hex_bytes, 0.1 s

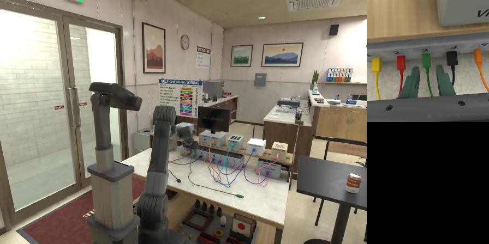R 86 583 1407, 28 84 47, 86 0 -51, 27. Base. Camera 656, 0 24 97, 100 -2 0

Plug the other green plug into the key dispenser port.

7B086D7287C7804855C1C800800800
